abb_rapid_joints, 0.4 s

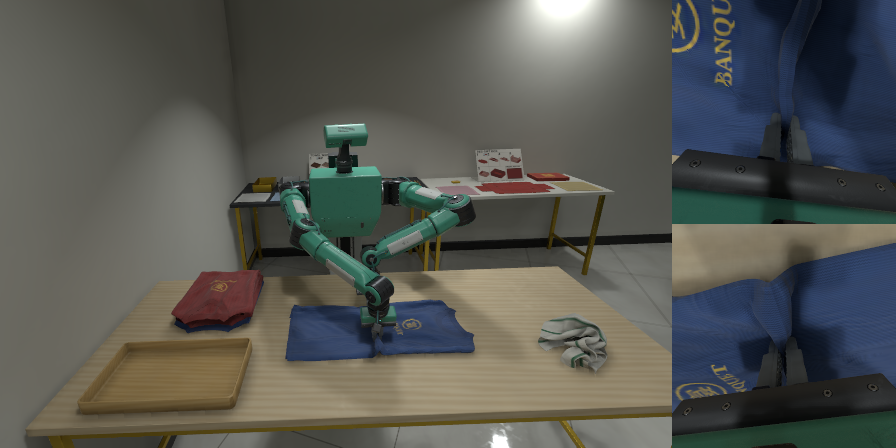R joints 86 -9 -108 36 -70 84 43, 694 71 21, -20 0 -98, 1 -100 -1, 6. L joints 95 25 -115 109 73 -66 90, 546 72 21, 22 1 -98, 1 -100 -1, 8. Torso joints 590. Base. Camera 1684 -63 797, -94 1 -35, 2 100 -3
T_ROB_R: MoveAbsJ [85.6,-9.1,-108.5,36.0,-69.8,84.2,42.5], vmax, fine, tool0;
T_ROB_R: g_MoveTo 6.4;
T_ROB_L: MoveAbsJ [95.3,25.2,-115.4,109.4,72.7,-66.4,89.8], vmax, fine, tool0;
T_ROB_L: g_MoveTo 7.9;
Set_torso [589.5];
Set_base [0.0,0.0,0.0];

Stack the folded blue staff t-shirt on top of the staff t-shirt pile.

T_ROB_R: MoveAbsJ [85.6,-8.8,-108.5,36.6,-69.9,84.0,42.8], vmax, fine, tool0;
T_ROB_R: g_MoveTo 4.3;
T_ROB_L: MoveAbsJ [95.1,25.2,-115.3,109.5,72.4,-66.6,90.0], vmax, fine, tool0;
T_ROB_L: g_MoveTo 4.6;
Set_torso [630.4];
Set_base [0.0,-0.1,0.0];
